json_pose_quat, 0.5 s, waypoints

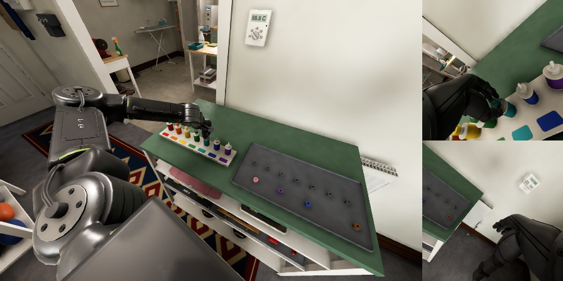R 376 -427 283, 0 0 -100, 100 0 0, 81, tips 13 -10 103, 18 89 104, 3 90 105, -11 90 102, -24 88 86. L 494 374 85, 0 0 -100, -97 -25 0, 17, tips 13 -24 105, 20 -54 106, 5 -53 105, -9 -36 47, -19 -36 43. Base. Head 38 46. Camera 116 49 559, 55 43 -72, 61 -79 0
{"right": {"position": [0.376, -0.427, 0.283], "rotation": [0.001, -0.707, -0.707, 0.001], "gripper": 0.081, "thumb": [0.013, -0.010, 0.103], "index": [0.018, 0.089, 0.104], "middle": [0.003, 0.090, 0.105], "ring": [-0.011, 0.090, 0.102], "little": [-0.024, 0.088, 0.086]}, "left": {"position": [0.494, 0.374, 0.085], "rotation": [0.001, -0.791, 0.612, 0.002], "gripper": 0.017, "thumb": [0.013, -0.024, 0.105], "index": [0.020, -0.054, 0.106], "middle": [0.005, -0.053, 0.105], "ring": [-0.009, -0.036, 0.047], "little": [-0.019, -0.036, 0.043]}, "base": [0.000, 0.000, 0.000], "head": [0.660, 0.800]}

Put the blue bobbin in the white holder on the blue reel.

{"right": {"position": [0.375, -0.427, 0.283], "rotation": [0.000, -0.707, -0.708, 0.001]}, "left": {"position": [0.493, 0.374, 0.085], "rotation": [0.001, -0.790, 0.613, 0.002], "gripper": 0.033, "thumb": [0.013, -0.017, 0.104], "index": [0.020, -0.062, 0.105], "middle": [0.005, -0.061, 0.105], "ring": [-0.009, -0.035, 0.053], "little": [-0.018, -0.033, 0.046]}, "base": [0.000, 0.001, 0.000], "head": [0.658, 0.800]}
